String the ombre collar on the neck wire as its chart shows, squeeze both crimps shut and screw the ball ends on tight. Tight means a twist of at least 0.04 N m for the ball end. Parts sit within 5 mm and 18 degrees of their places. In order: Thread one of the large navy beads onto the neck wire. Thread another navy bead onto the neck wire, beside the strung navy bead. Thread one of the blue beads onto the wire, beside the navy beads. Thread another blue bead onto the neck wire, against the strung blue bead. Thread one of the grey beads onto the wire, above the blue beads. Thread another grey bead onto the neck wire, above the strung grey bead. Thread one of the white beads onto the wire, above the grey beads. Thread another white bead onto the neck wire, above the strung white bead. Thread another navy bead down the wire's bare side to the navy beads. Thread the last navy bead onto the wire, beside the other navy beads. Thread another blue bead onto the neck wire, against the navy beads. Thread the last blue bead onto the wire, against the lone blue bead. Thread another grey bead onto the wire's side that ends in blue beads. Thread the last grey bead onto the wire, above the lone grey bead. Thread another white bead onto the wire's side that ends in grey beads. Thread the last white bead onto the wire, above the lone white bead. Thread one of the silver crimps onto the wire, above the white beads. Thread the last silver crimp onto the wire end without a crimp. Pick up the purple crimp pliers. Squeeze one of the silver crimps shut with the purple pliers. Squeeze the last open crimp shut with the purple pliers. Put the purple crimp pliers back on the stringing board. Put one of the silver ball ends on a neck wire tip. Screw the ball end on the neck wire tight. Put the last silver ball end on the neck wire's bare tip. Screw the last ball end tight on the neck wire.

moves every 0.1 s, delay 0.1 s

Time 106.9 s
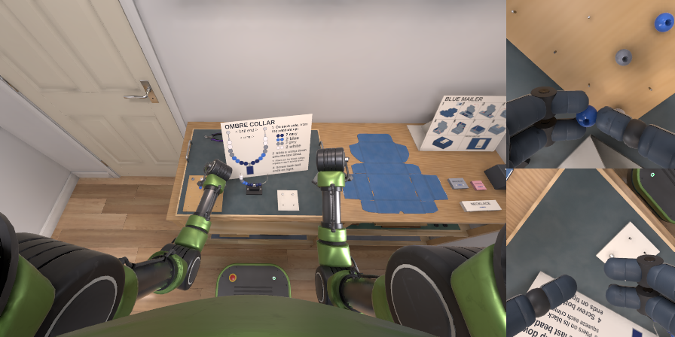C560 R571684344500600499433500426020t500481629i512518631m488518631e558654249 L458722357500600501433499575005t500512628i512490630m488490630e451653261

L525440498
L533444498
L541450498
L548456498
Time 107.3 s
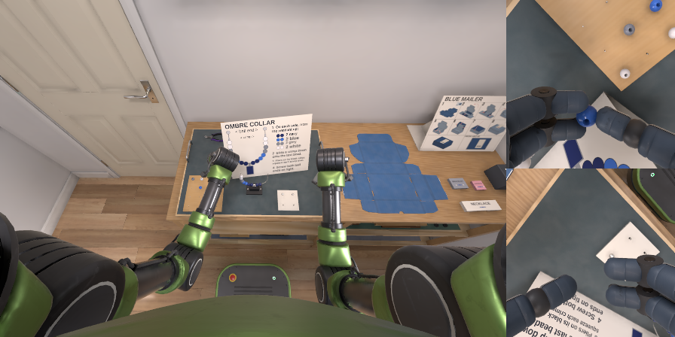C560 R571684344500600499433500426020t500481629i512518631m488518631e558654249 L468701357500600501433499575005t500512628i512490630m488490630e452653261

L555465498
L560472498
L563481498499500499500
L565489498
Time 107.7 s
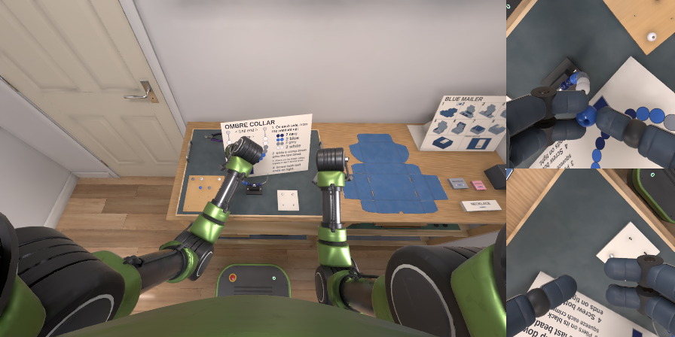C560 R571684344500600499433500426020t500481629i512518631m488518631e558654249 L488688357499600501433499575005t500512628i512490630m488490630e459651267

L563498497
L559504497
L550508497
L539509498
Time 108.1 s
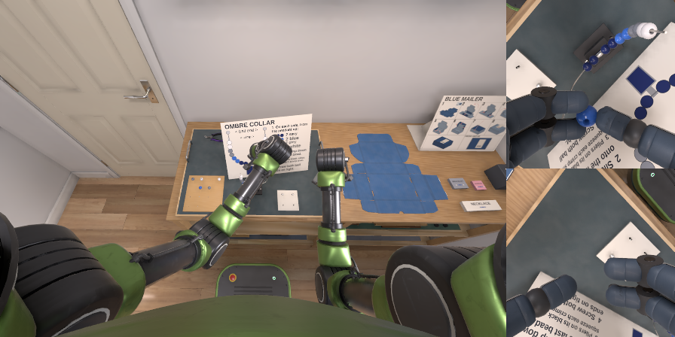C560 R571684344500600499433500426020t500481629i512518631m488518631e557654249 L510688356500600500433500575005t500512628i512490630m488490630e469647274

L523507498
hold
hold
hold
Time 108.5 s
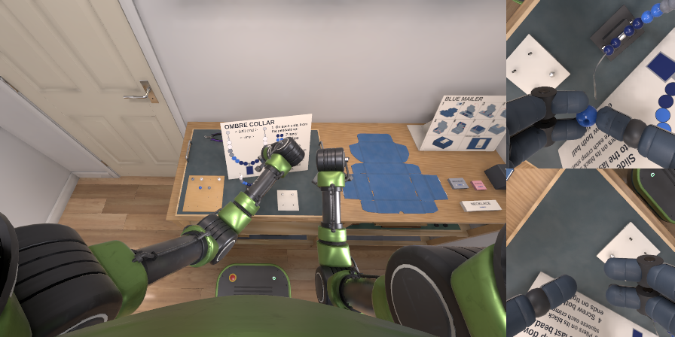C560 R571684344500600499433500426020t500481629i512518631m488518631e557654249 L518690356500600500433500575005t500512628i512490630m488490630e475644277

hold
hold
hold
L498499499
hold
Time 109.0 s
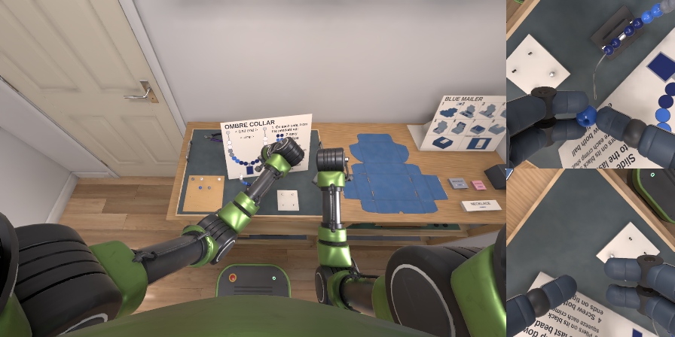C560 R571684344500600499433500426020t500481629i512518631m488518631e557654249 L518690356500600500433500575005t500512628i512490630m488490630e475644277

hold
hold
L496504501
L494508502
L495511501
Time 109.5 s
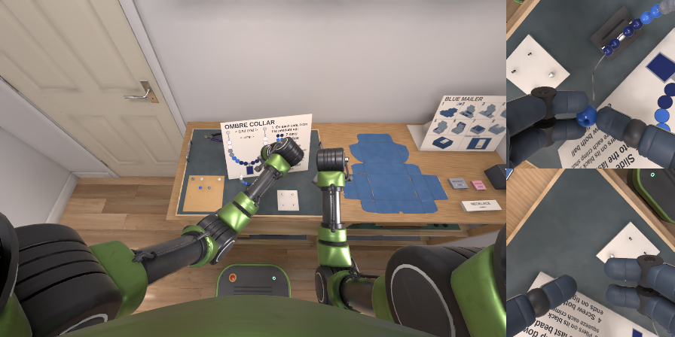C560 R571684344500600499433500426020t500481629i512518631m488518631e557654249 L518691356500600500433500575005t500512628i512490630m488490630e474644277

L497510500
L499509499
L499507499t500498500m500502500
L500506499t500499500i500501500m500501500
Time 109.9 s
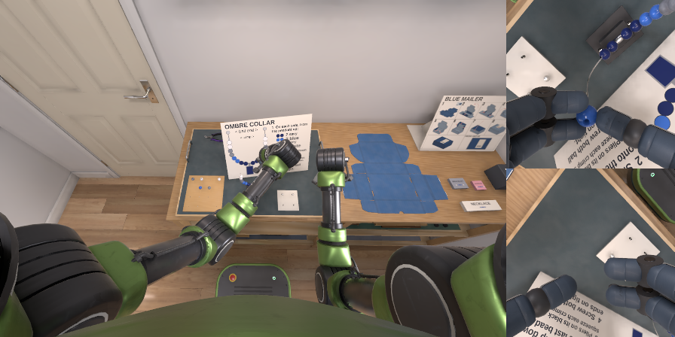C560 R571684344500600499433500426020t500481629i512518631m488518631e557654249 L517695357500600500433500575005t500512628i512490630m488490630e474644277

L499504499t500501500i500499500m500499500
L499502499t500502499i500498500m500498499
Lt500503499i500496499m500496499
Lt500504500i500496500m500495500
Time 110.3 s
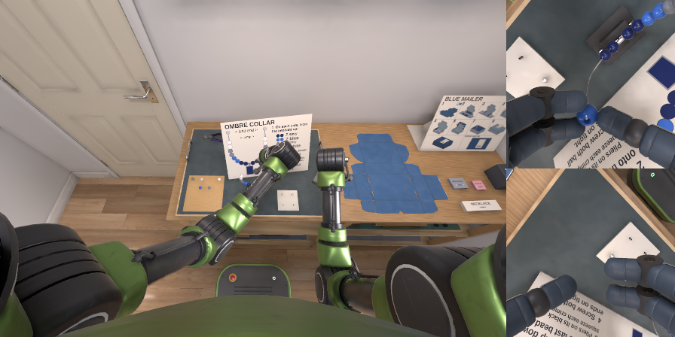C560 R571684344500600499433500426020t500481629i512518631m488518631e557654249 L517697357500600500433500575008t500514628i512489630m488489630e473644277

Lt500505501i500494501m500494501
Lt500503501i500496501
hold
L499494499t500501501
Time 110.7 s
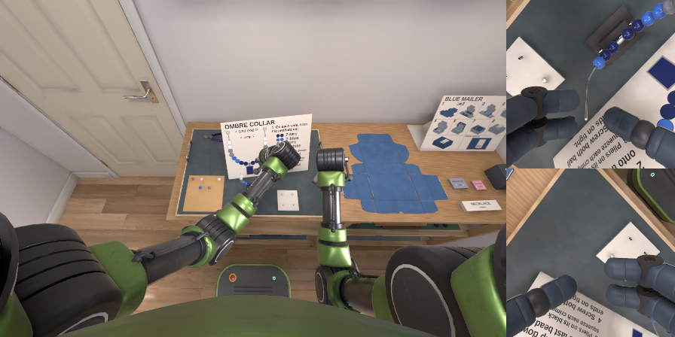C560 R571684344500600499433500426020t500481629i512518631m488518631e557654249 L517697357500600500433500575018t500518629i512483630m488483630e473644277

L499488499i500499500
L493482499
L485479499
L471482499
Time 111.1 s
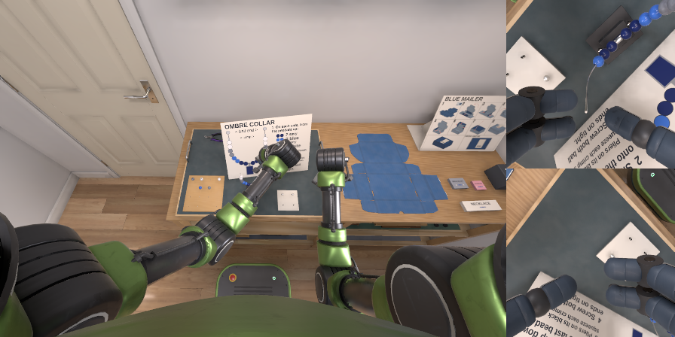C560 R571684344500600499433500426020t500481629i512518631m488518631e557654249 L516693357500600500433500575020t500519629i512482631m488482630e473645277

L459488499
L448495500
L441499500
L437502500
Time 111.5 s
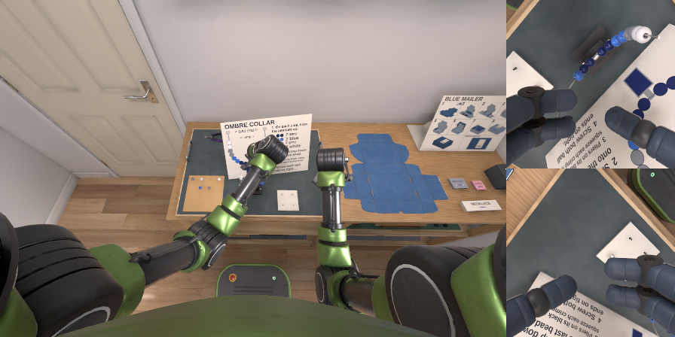C560 R571684344500600499433499426020t500481629i512518631m488518631e557654249 L503688357501600500433501575020t500519629i512482631m488482630e467648273

L436505500
L436510500
L437514499
L439519499
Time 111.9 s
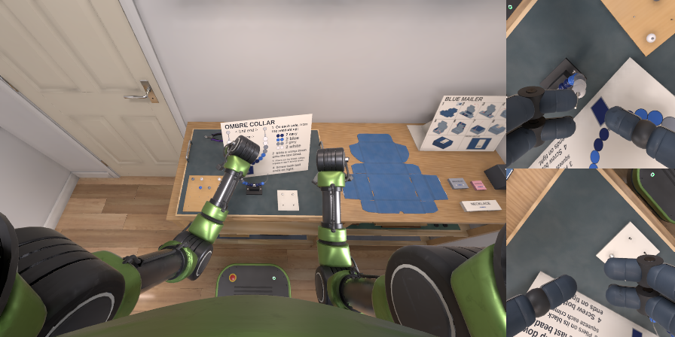C560 R571684344500600499433500426020t500481629i512518631m488518631e558654249 L480690357501600500434501575020t500519629i512482631m488482630e457651267

L440523499
L443527500
L445531500
L449536500
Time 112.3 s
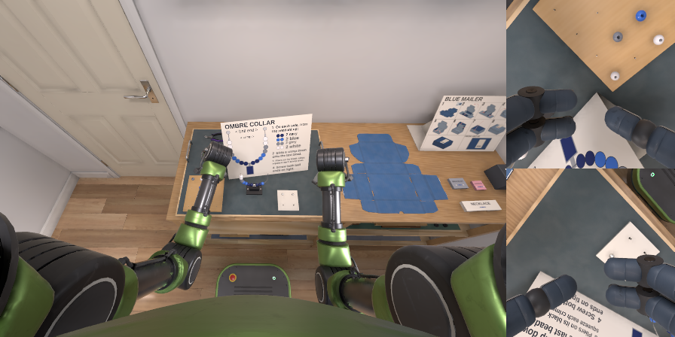C560 R571684344500600499433500426020t500481629i512518631m488518631e558654249 L459699357501600499434501575020t500519629i512482631m488482630e451653261

L452541499
L459545499
L467547499
L478544499
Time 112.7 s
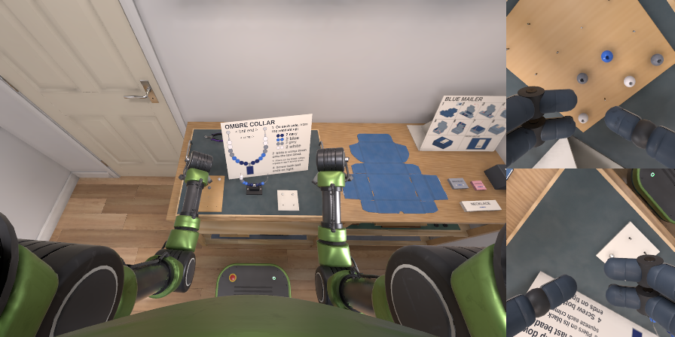C560 R571684344500600499433500426020t500481629i512518631m488518631e558654249 L441713357501600499433501575020t500519629i512482631m488482630e448653258

L487537499
L494523499
L498511499
hold
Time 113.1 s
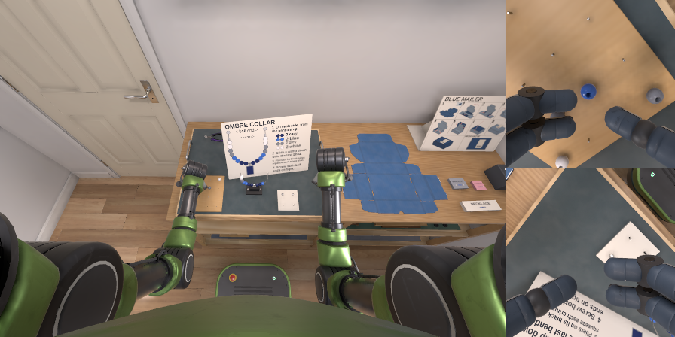C560 R571684344500600499433500426020t500481629i512518631m488518631e558654249 L435727357501600499433501575020t500519629i512482631m488482630e447653259

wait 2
L500499499
hold
L501499499
hold
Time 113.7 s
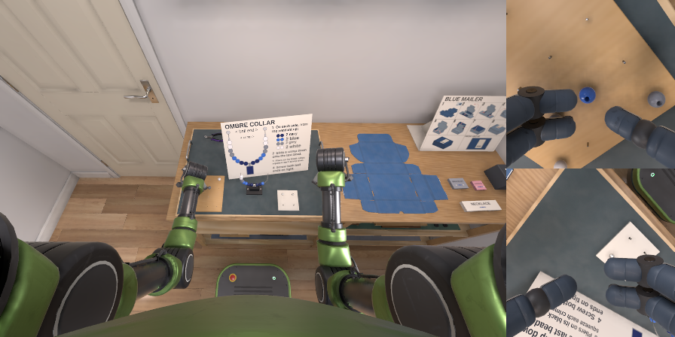C560 R571684344500600499433500426020t500481629i512518631m488518631e558654249 L435728357500600500433500575020t500519629i512482631m488482630e447653260

hold
hold
L500506499
L500513499
L500519499
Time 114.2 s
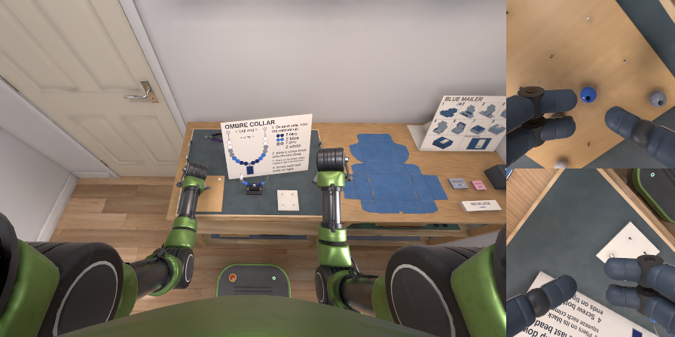C560 R571684344500600499433500426020t500481629i512518631m488518631e558654249 L435728357500600500433500575020t500519629i512482631m488482630e447653260

L500521499
L500516499
L500510500
hold
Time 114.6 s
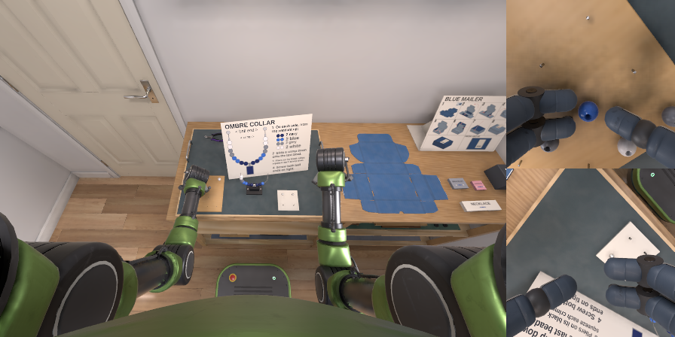C560 R571684344500600499433500426020t500481629i512518631m488518631e558654249 L435736357500600500433501575020t500519629i512482631m488482630e447653262

hold
hold
Lt500497501i500504500m500504500
Lt500496501i500505500m500505500
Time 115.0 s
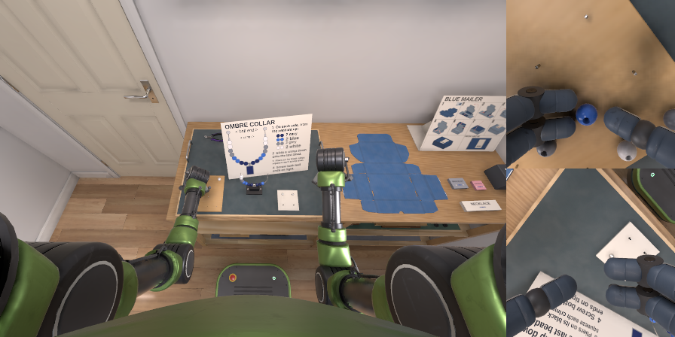C560 R571684344500600499433500426020t500481629i512518631m488518631e558654249 L435736358500600500433500575020t500519629i512482631m488482630e447653262

L500502498t500496501i500505500m500505500
Lt500496500i500505500m500505500
Lt500496500i500505500m500505500
Lt500496501i500501500m500505500
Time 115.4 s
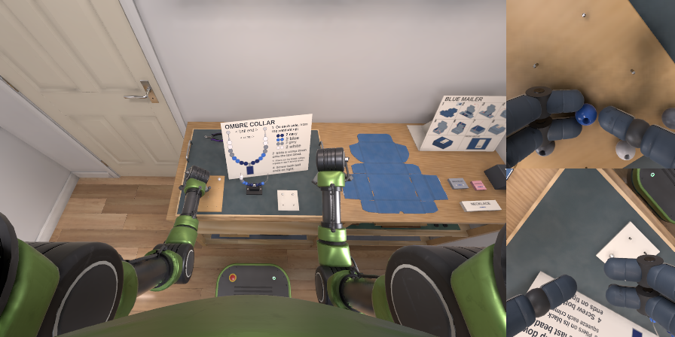C560 R571684344500600499433500426020t500481629i512518631m488518631e558654249 L435736358500600500433500575010t500514629i512487631m488487631e447653262

Lt500501500i500501499m500500499
Lt500499499i500502498m500501498
Lt500497498i500505497m500502498
L500501498t500496498
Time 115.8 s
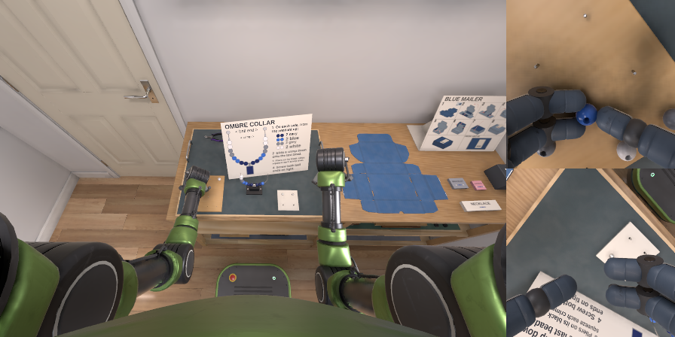C560 R571684344500600499433500426020t500481629i512518631m488518631e558654249 L435736358500600500433500575007t500513628i512488631m488489630e447653262

hold
hold
L500496498
L500492499
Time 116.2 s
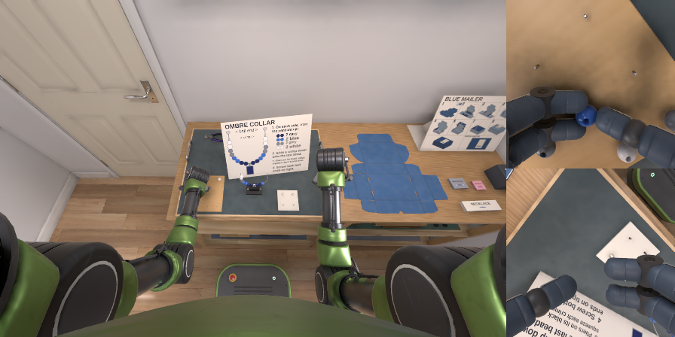C560 R571684344500600499433500426020t500481629i512518631m488518631e558654249 L435737357500600500433500575005t500512627i512489630m488490630e447653262

L500484500
L501478499
L504467499
L509459499
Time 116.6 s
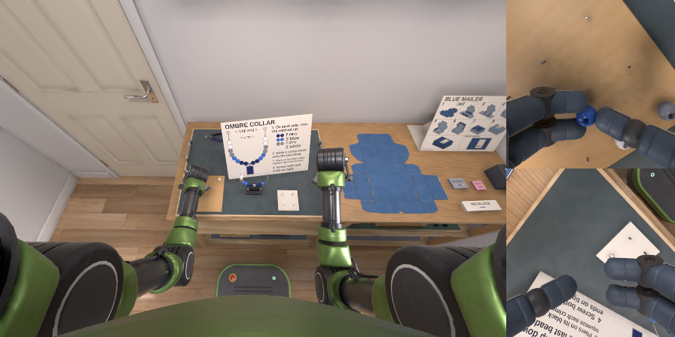C560 R571684344500600499433500426020t500481629i512518631m488518631e558654249 L435732357500600500433500575005t500512628i512489630m488490630e447653261

L518453499
L527451498
L535452498
L541455498
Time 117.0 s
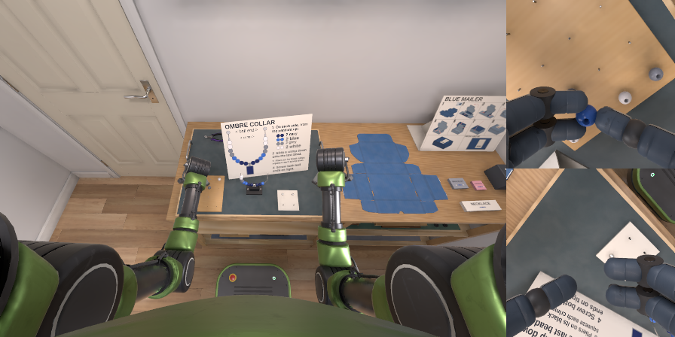C560 R571684344500600499433500426020t500481629i512518631m488518631e558654249 L441716357500600500433500575005t500512628i512489630m488490630e448653258

L545460499
L549464499
L551468499
L554471498
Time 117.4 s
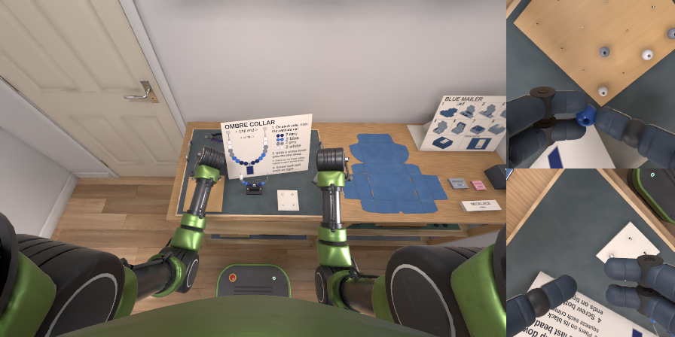C560 R571684344500600499433500426020t500481629i512518631m488518631e558654249 L456701357500600500434500575005t500512628i512489630m488490630e450653259

L555476498
L557480498
L558484498
L559488498
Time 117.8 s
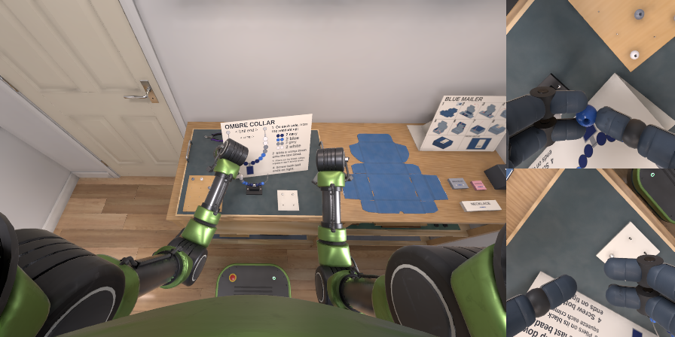C560 R571684344500600499433500426020t500481629i512518631m488518631e558654249 L476692357500600500433500575005t500512628i512489630m488490630e456652265

L560492498
L560495498
L558499497
L554502497
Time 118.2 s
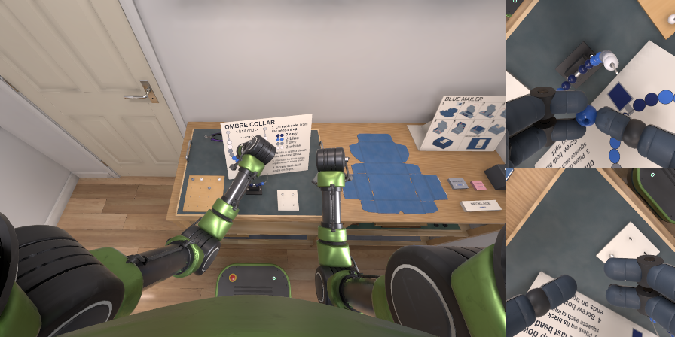C560 R571684344500600499433500426020t500481629i512518631m488518631e557654249 L498689357500600500433500575005t500512628i512489630m488490630e464649272

L546504498
L536504498
L521502498
L509501498
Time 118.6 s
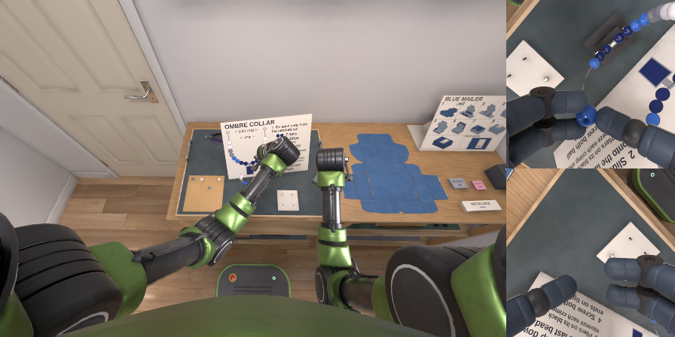C560 R571684344500600499433500426020t500481629i512518631m488518631e557654249 L516690356500600500433500575005t500512628i512489630m488490630e473645277

hold
hold
hold
hold
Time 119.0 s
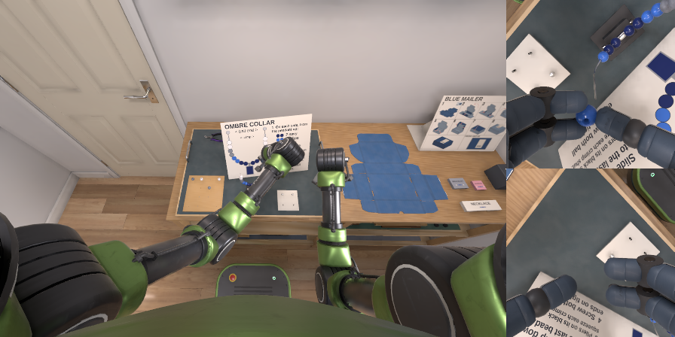C560 R571684344500600499433500426020t500481629i512518631m488518631e557654249 L518690356500600500433500575005t500512628i512489630m488490630e475644277

hold
L498499499
hold
hold
hold
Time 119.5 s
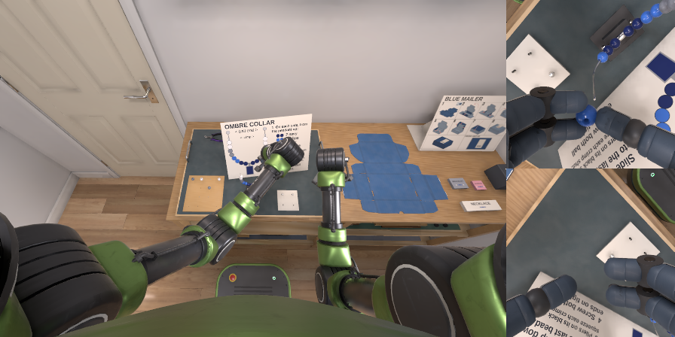C560 R571684344500600499433500426020t500481629i512518631m488518631e557654249 L518690356500600500433500575005t500512628i512489630m488490630e474644277

L496504501
L494508502
L495510502
L497510500
L499509499
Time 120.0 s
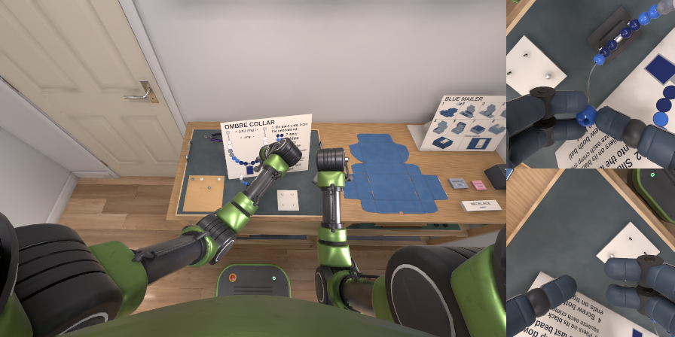C560 R571684344500600499433500426020t500481629i512518631m488518631e557654249 L517693357500600500433500575005t500512628i512489630m488490630e474644277

L499508499t500498499i500503499
L500506499t500499500i500501500m500501500
L499504499t500501500i500499500m500499500
L499502499t500502500i500498500m500498500
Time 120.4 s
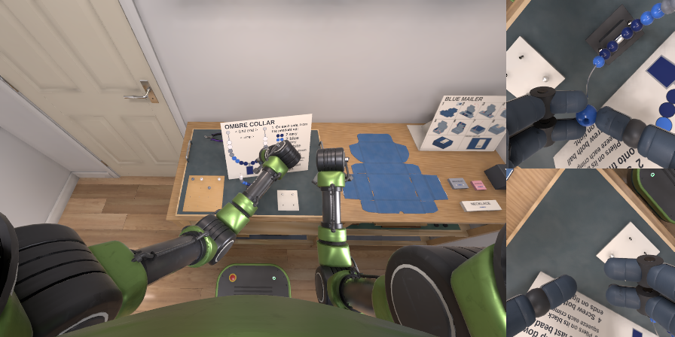C560 R571684344500600499433500426020t500481629i512518631m488518631e557654249 L517696357500600500433500575005t500512628i512489630m488490630e474644277

Lt500503500i500497500m500496500
Lt500504500i500496500m500495500
Lt500505501i500495500m500494500
hold
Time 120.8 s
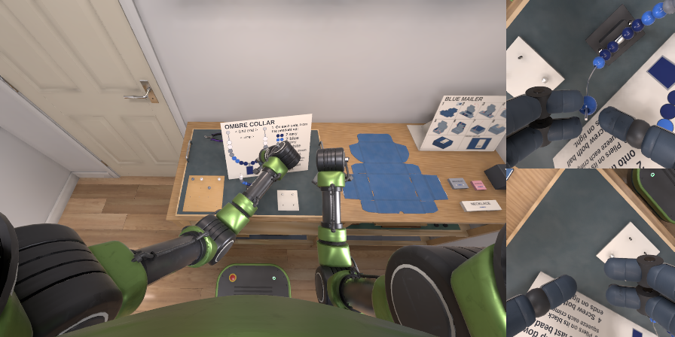C560 R571684344500600499433500426020t500481629i512518631m488518631e557654249 L517697357500600500433500575012t500515628i512486630m488486630e474644277

hold
L499495499
L499488499
L495482499
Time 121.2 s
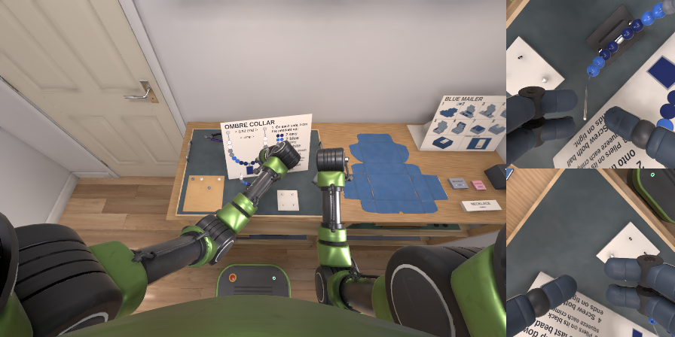C560 R571684344500600499433500426020t500481629i512518631m488518631e557654249 L517696357500600500433500575020t500519629i512482631m488482630e474644277

L488479499
L474481499
L461485499
L448491500
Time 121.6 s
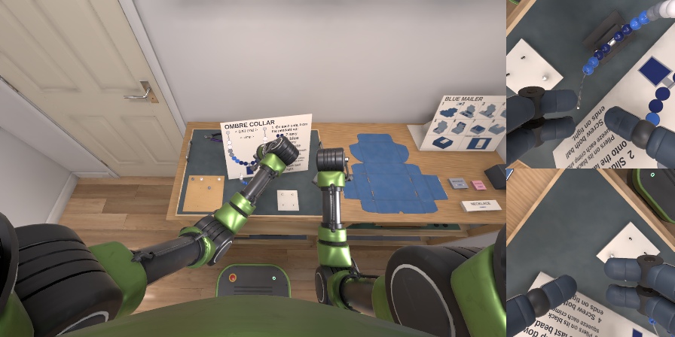C560 R571684344500600499433499426020t500481629i512518631m488518631e557654249 L513690357500600500434500575020t500519629i512482631m488482630e471645276

L439495500
L434502500
L433508500
L435516499
